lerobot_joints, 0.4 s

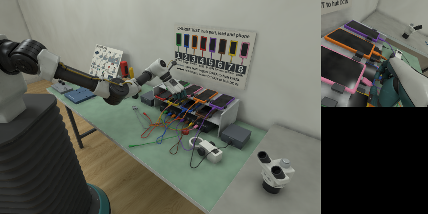R joints 20 51 63 9 -92 116, 343 -737 893, 18 -16 -97, -68 -73 0, 8, tips 16 31 107, 18 63 108, 6 44 70, -10 41 61, -22 40 55. Torso joints 359. Base. Camera -635 -709 1442, 85 8 -52, 7 -100 -4
{"j1.pos": 19.7, "j2.pos": 51.5, "j3.pos": 62.7, "j4.pos": 8.9, "j5.pos": -92.4, "j6.pos": 115.6, "grip.pos": 8, "thumb_x.pos": 15.9, "thumb_y.pos": 30.6, "thumb_z.pos": 106.7, "index_x.pos": 18.0, "index_y.pos": 62.9, "index_z.pos": 108.3, "middle_x.pos": 6.3, "middle_y.pos": 44.1, "middle_z.pos": 69.9, "ring_x.pos": -9.9, "ring_y.pos": 40.7, "ring_z.pos": 60.6, "little_x.pos": -21.8, "little_y.pos": 39.7, "little_z.pos": 54.9, "t1.pos": 358.8, "forward.pos": 0.0, "left.pos": 0.0, "turn_left.pos": 0.0}

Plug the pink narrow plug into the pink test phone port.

{"j1.pos": 18.2, "j2.pos": 52.0, "j3.pos": 64.3, "j4.pos": 9.8, "j5.pos": -92.7, "j6.pos": 116.4, "grip.pos": 8, "thumb_x.pos": 17.2, "thumb_y.pos": 31.0, "thumb_z.pos": 105.9, "index_x.pos": 18.1, "index_y.pos": 62.4, "index_z.pos": 107.5, "middle_x.pos": 6.3, "middle_y.pos": 43.2, "middle_z.pos": 73.3, "ring_x.pos": -9.8, "ring_y.pos": 39.2, "ring_z.pos": 65.6, "little_x.pos": -21.0, "little_y.pos": 38.6, "little_z.pos": 59.2, "t1.pos": 358.8, "forward.pos": 0.0, "left.pos": 0.1, "turn_left.pos": 0.0}
